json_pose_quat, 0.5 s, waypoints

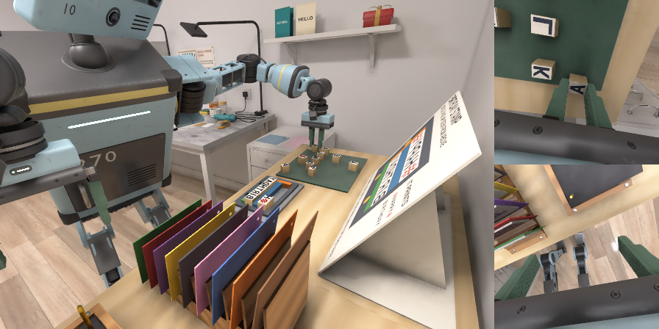R 406 -158 161, -1 0 -100, 0 -100 0, 110. L 293 649 36, -1 0 -100, -99 -15 1, 23. Base. Camera 785 -124 366, -70 59 -41, 67 74 -7
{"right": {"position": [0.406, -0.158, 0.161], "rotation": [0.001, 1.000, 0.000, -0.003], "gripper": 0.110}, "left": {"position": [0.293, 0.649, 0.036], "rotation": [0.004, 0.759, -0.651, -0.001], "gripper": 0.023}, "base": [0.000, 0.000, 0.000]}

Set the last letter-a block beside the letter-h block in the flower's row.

{"left": {"position": [0.306, 0.610, 0.067], "rotation": [0.003, 0.759, -0.651, -0.001], "gripper": 0.017}}
